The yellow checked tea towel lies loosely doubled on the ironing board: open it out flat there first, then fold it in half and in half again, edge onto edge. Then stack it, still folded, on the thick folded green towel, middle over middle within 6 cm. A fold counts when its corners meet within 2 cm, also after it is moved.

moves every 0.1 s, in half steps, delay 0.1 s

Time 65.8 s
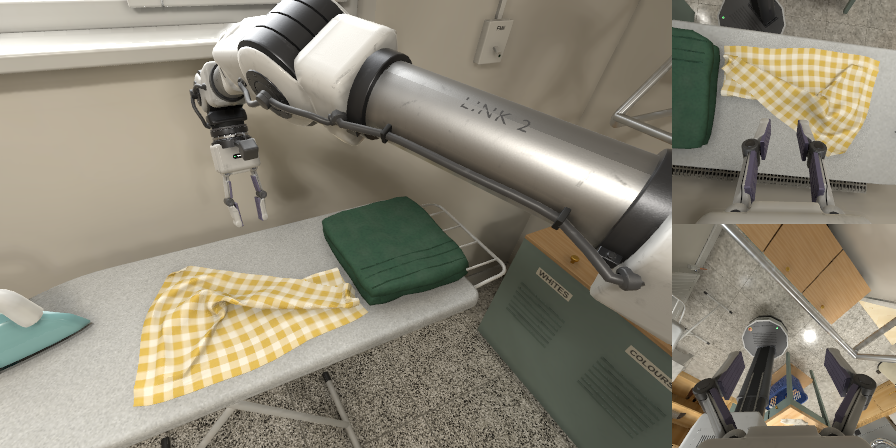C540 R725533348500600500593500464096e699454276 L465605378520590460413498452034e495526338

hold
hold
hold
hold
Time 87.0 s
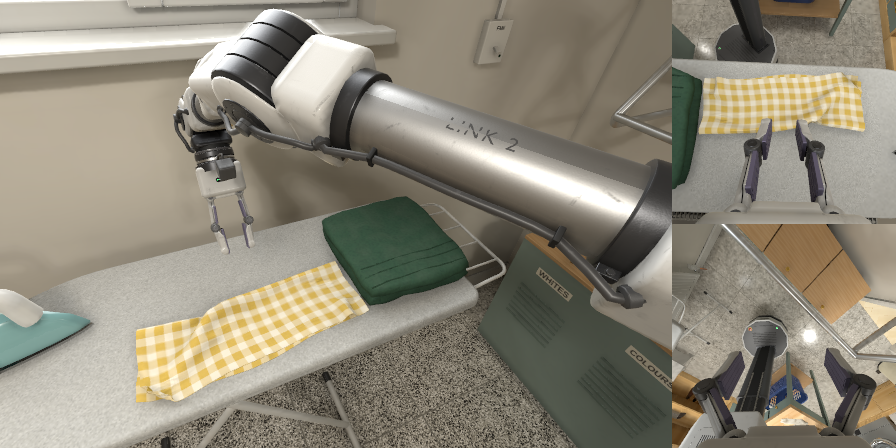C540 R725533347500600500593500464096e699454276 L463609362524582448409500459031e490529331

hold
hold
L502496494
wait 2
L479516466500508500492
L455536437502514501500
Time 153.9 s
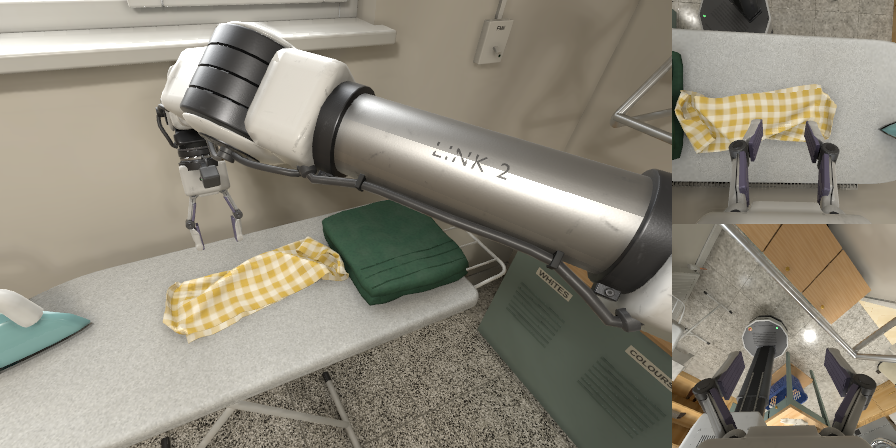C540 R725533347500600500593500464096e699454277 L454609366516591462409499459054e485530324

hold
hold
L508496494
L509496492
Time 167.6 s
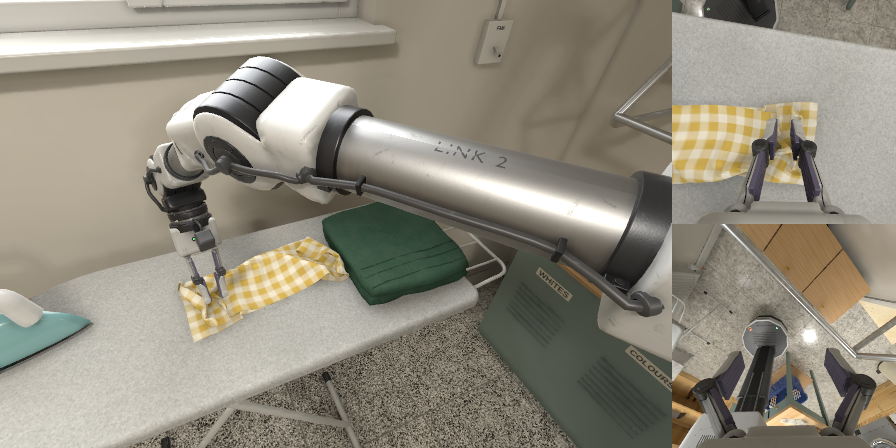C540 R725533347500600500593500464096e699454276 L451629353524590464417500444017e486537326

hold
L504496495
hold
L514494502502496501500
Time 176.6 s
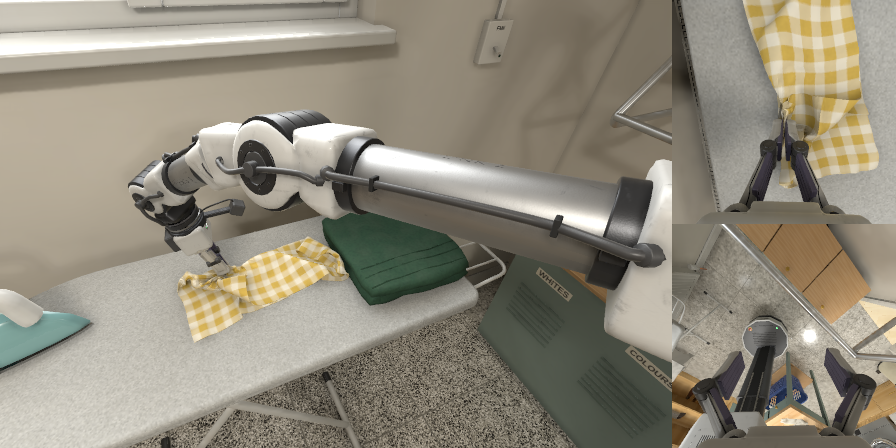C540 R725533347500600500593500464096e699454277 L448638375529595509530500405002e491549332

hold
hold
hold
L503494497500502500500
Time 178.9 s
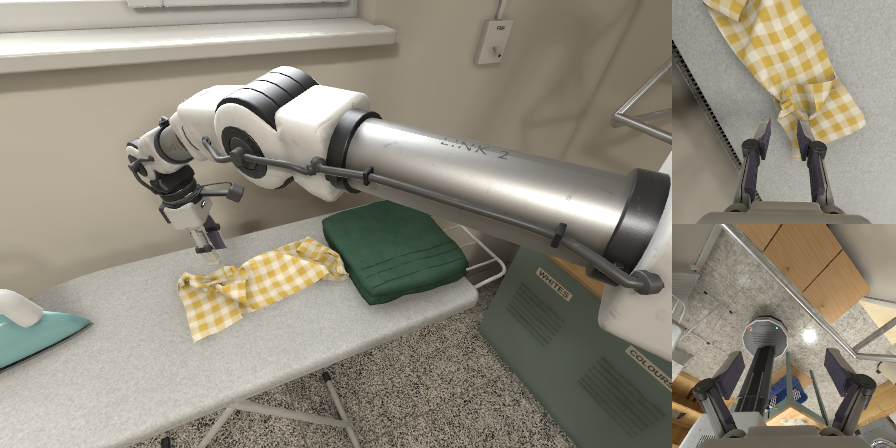C540 R725533347500600500593500464096e699454277 L447626375526597499498499400034e489540330

L535526454508478475500
L534524455507478474500
L527526466504482480500
L518530476503490487500
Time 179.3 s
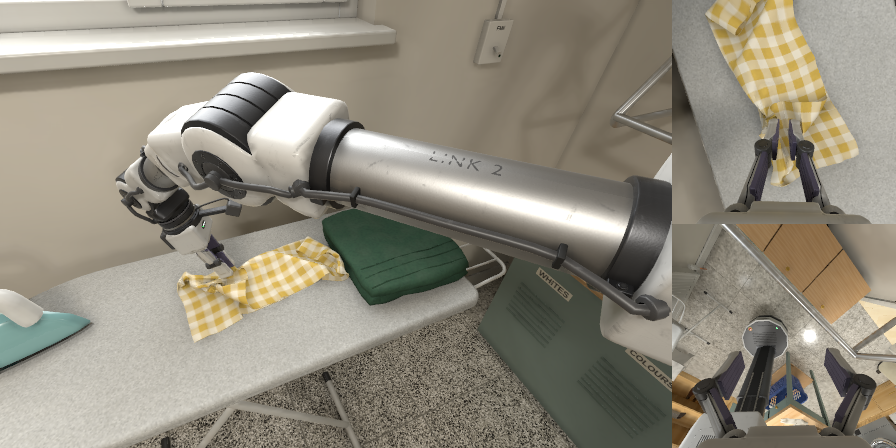C540 R725533347500600500593500464096e699454276 L453632368540591508512503401012e483540322

L512532489501496496500
L507532495
L503520497
hold
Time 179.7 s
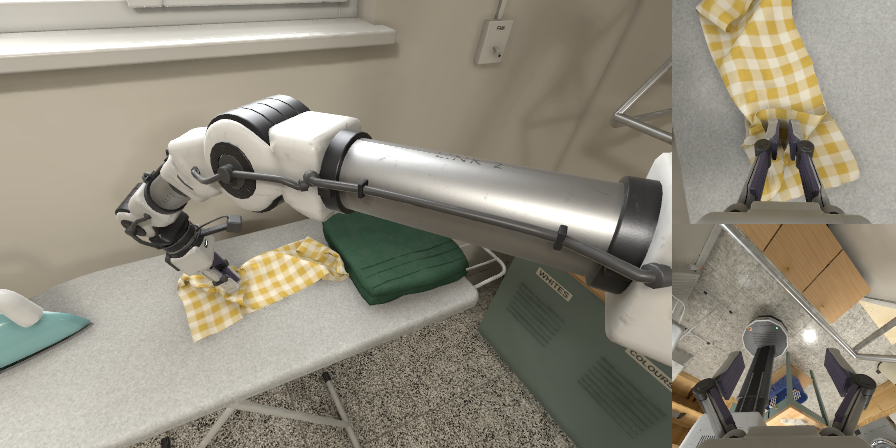C540 R725533348500600500593500464096e699454277 L455639365544589511518503402012e487545327

hold
hold
hold
L504498498
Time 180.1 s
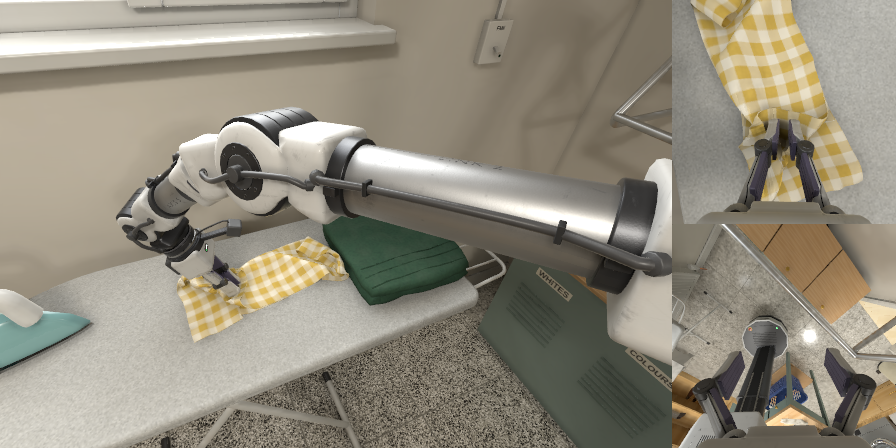C540 R725533347500600500593500464096e699454277 L455640365545589511518503402012e488547328

L504498498500500500540
L502500507500500500540
L501504520500500500540
L499506528502500501531
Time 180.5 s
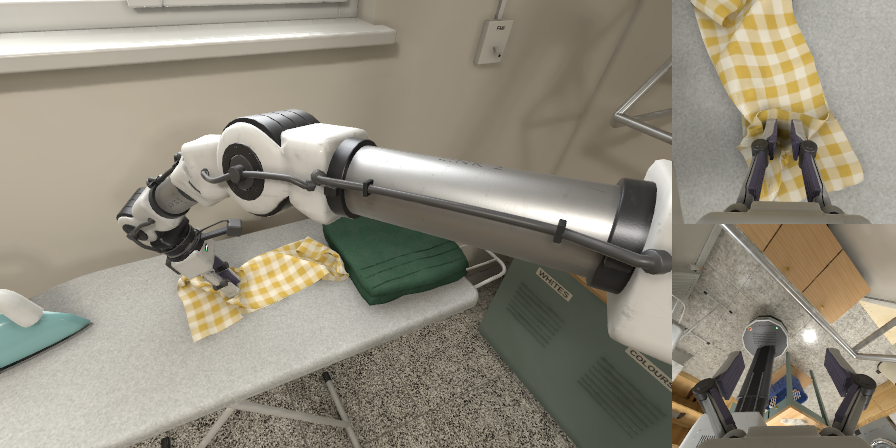C540 R725533347500600500593500464096e699454277 L455640366545589511518503402026e489549329

L503504527
L505500515501500498500
L503498505501500498500
L501484498500504506500
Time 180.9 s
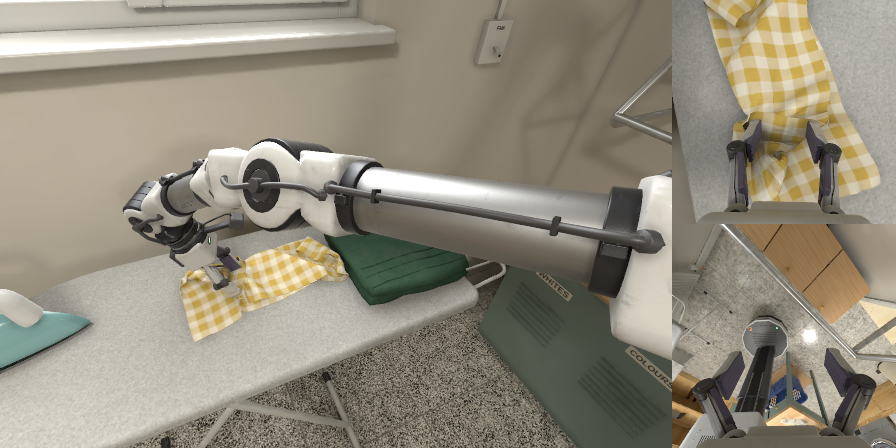C540 R725533347500600500593500464096e699454277 L454641371545589511518503402058e492557330

L501470498499506510500
L505460497498510511500
L500454497497514513500
L494448500497516516500
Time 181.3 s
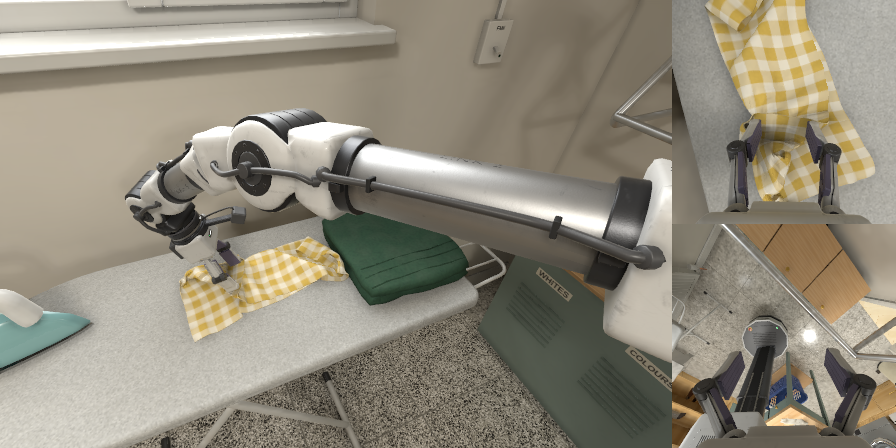C540 R725533347500600500593500464096e699454277 L454637371540591508514503401057e489546330

L479450509496516520500
L464460517494518522500
L470472516496514517500
hold
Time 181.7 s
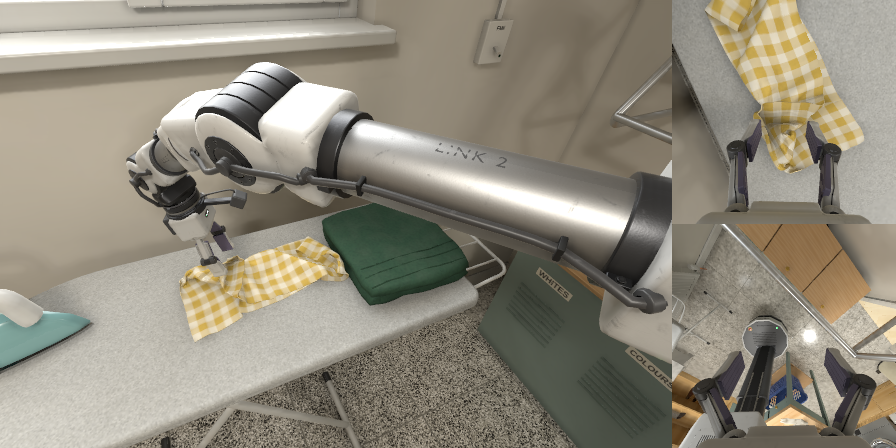C540 R725533347500600500593500464096e699454277 L449628373529596502502501400057e487539328

L500494500
hold
hold
L518518494503486500460
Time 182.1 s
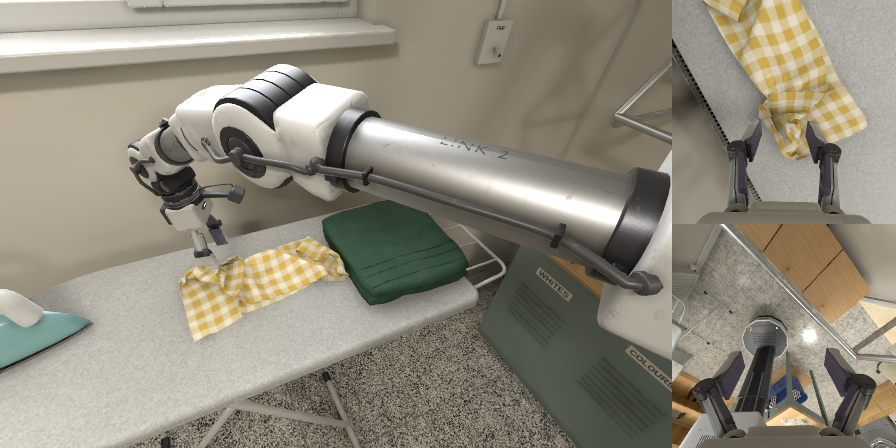C540 R725533347500600500593500464096e699454277 L447627375525597500499500400057e488539330

L531540498506474500460
L530544499506476500460
L520538499503486500500
L511536496
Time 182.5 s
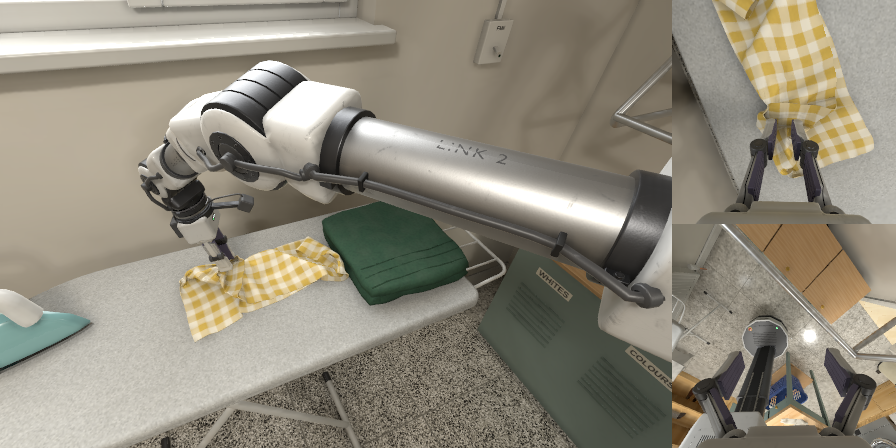C540 R725533347500600500593500464096e699454277 L451634375526597505512503401013e487538328

L505532497
L503520497
hold
hold
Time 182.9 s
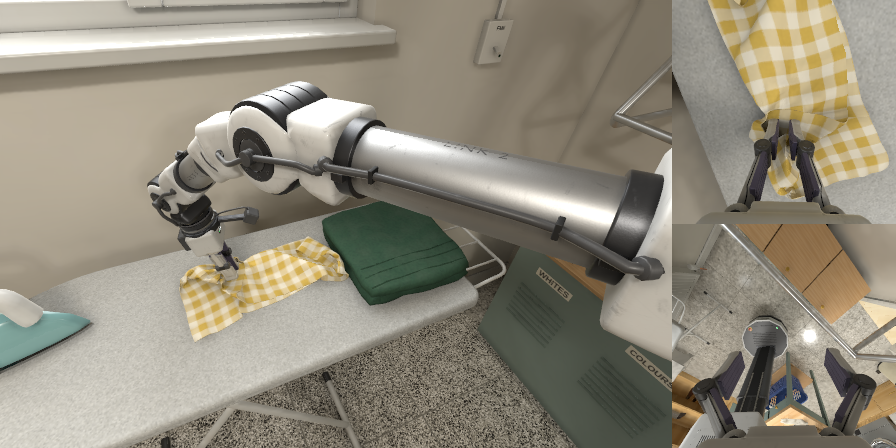C540 R725533347500600500593500464096e699454277 L452641375525597506514502401013e491543333

hold
hold
L499504507500500500540
L498510517500500500540
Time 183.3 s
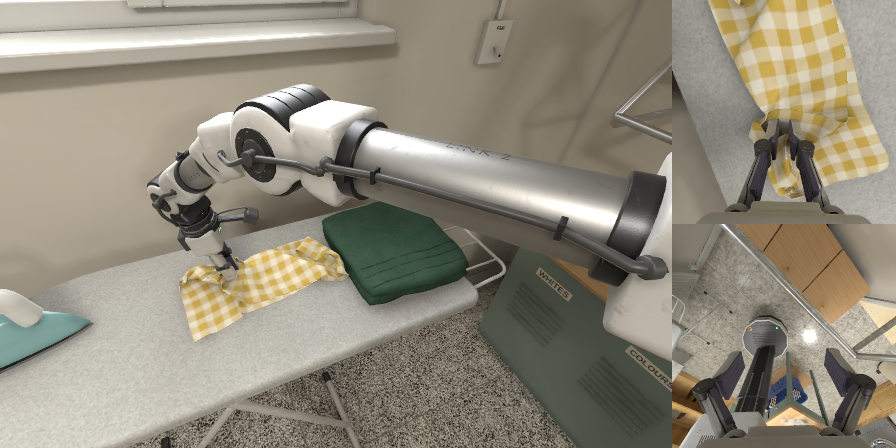C540 R725533347500600500593500464096e699454277 L452640375525597506514503401013e491544333

L500510524502500501540
L502512523502500501531
L502506513
L503498505502502501500
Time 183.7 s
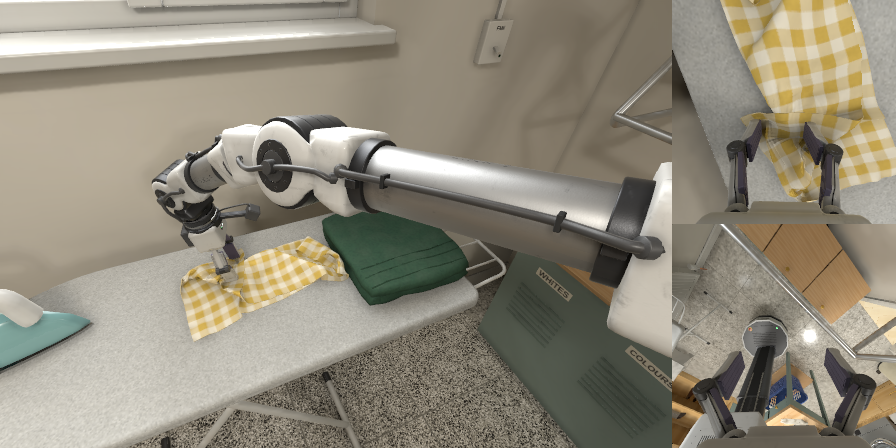C540 R725533347500600500593500464096e699454277 L452642380525597506515502401059e495553336

L502476501502508504500
L500448500499512507500
L487432499498518509500
L464428495498522511500
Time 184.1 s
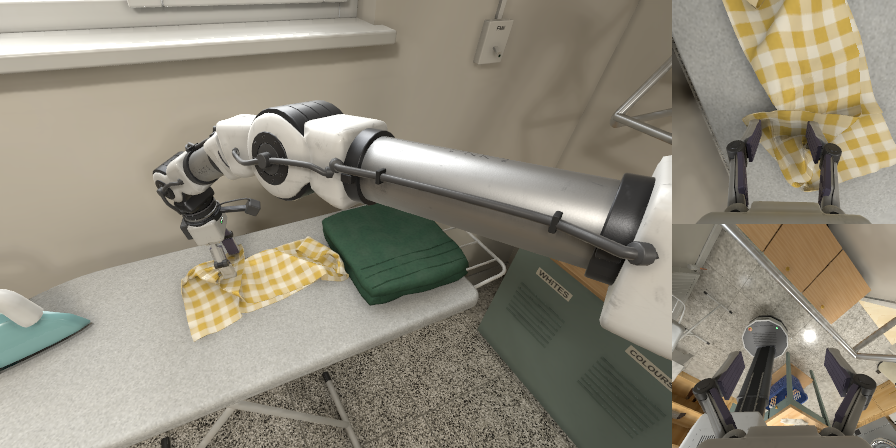C540 R725533347500600500593500464096e699454277 L451638381523597504510502401058e493546336

L461444493496518510500
L480470493
L495490496499504502500
L503496497
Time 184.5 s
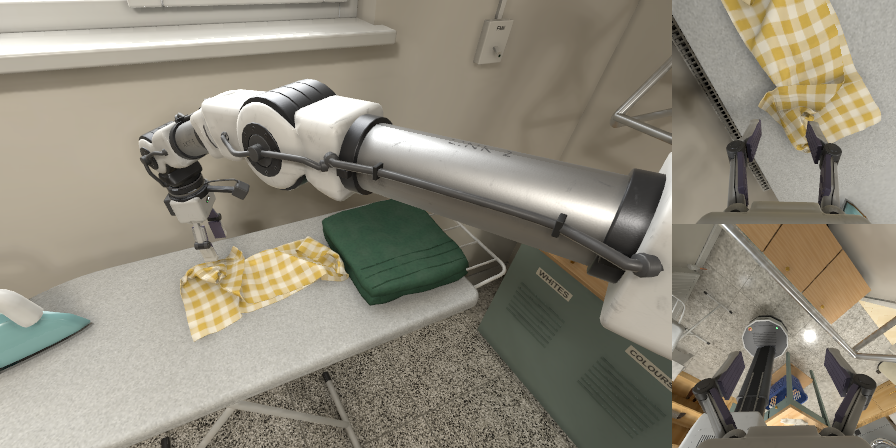C540 R725533347500600500593500464096e699454276 L445627381517598500499500400058e492543335

hold
L508500497500498503468
L521514510501498511500
L533528523500498518500
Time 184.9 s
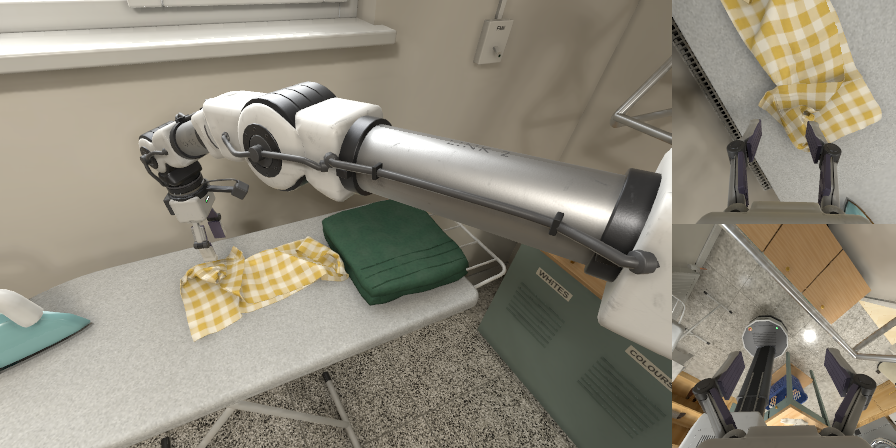C540 R725533347500600500593500464096e699454277 L445628381517599499498500400052e492543335

L533532526501498520500
L524528518501498514500
L513528509
L509528502500500503500
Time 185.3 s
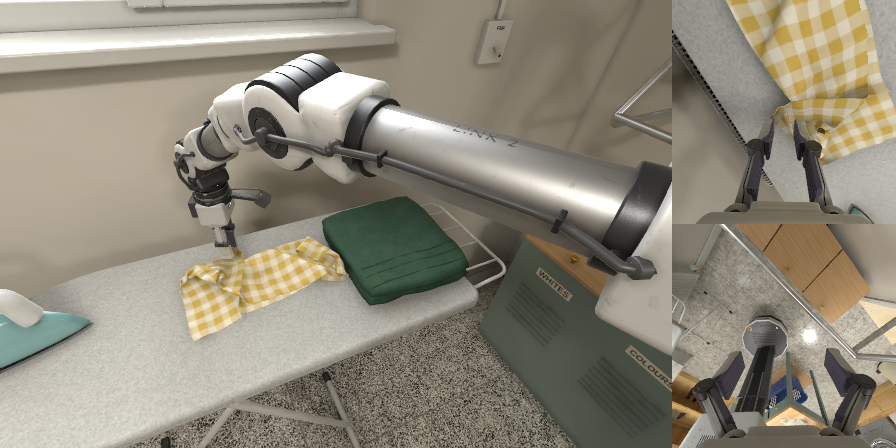C540 R725533347500600500593500464096e699454277 L450635386505600500500500400026e494539338

L505528497
L504524495
L502514494
L503504497
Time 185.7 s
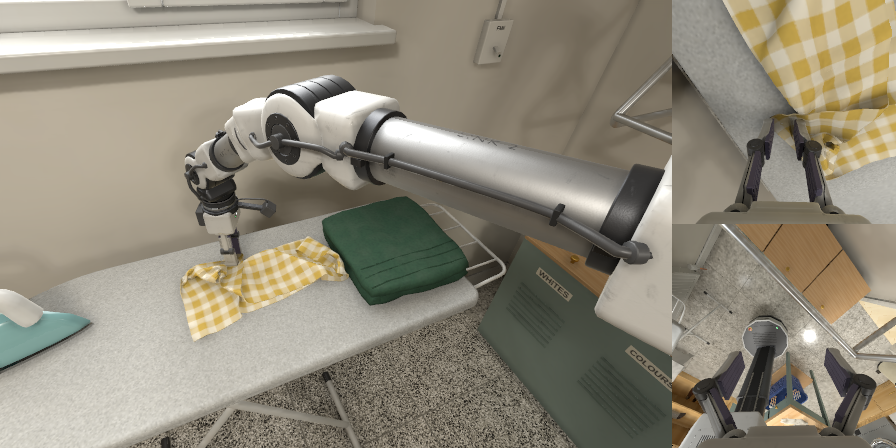C540 R725533347500600500593500464096e699454276 L451641387504600500500500400026e498544341

hold
hold
L503498497500500500474
hold
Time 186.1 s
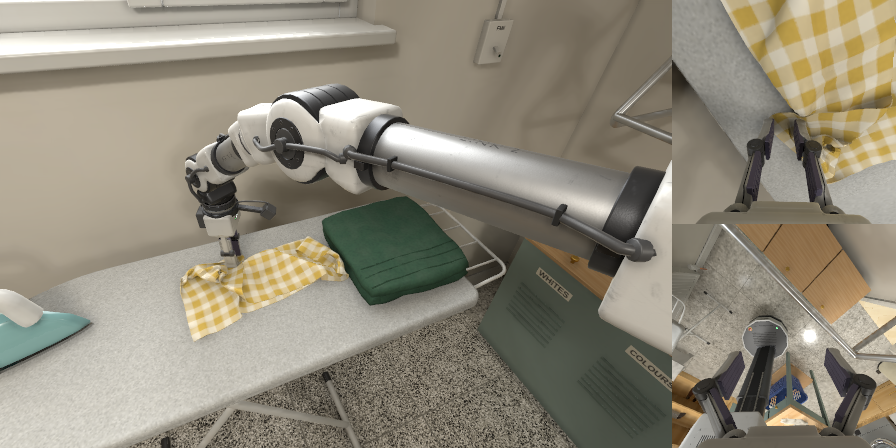C540 R725533347500600500593500464096e699454277 L451642387504600500500500400026e498546341

hold
hold
hold
hold
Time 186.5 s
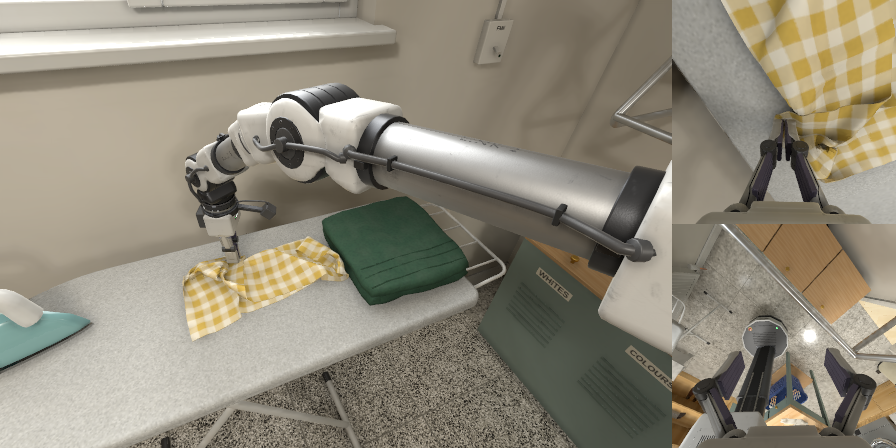C540 R725533347500600500593500464096e699454277 L451641387504600500500500400002e498546341

L502474489499502492500
L501450477498506485500
L498434453496508478500
L498434429494508473500
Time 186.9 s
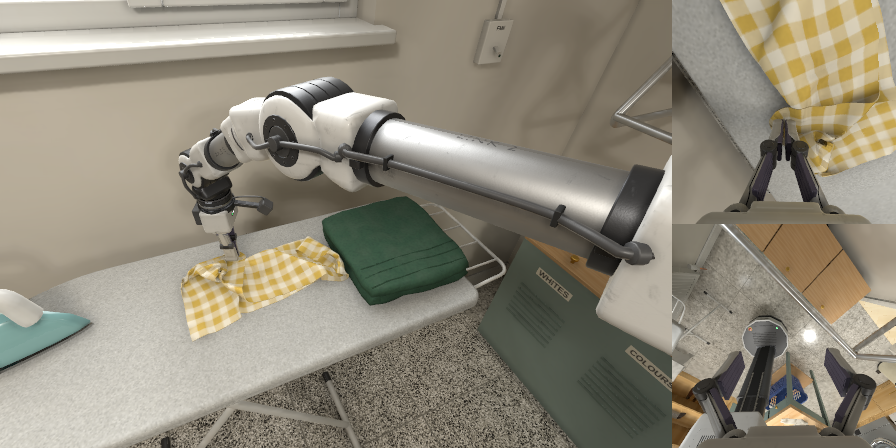C540 R725533348500600500593500464096e699454277 L451637385509600499498499400002e496543339

L498448405495510469500
L497464391495512466500
L495486384494512468500
L495504390495512472500
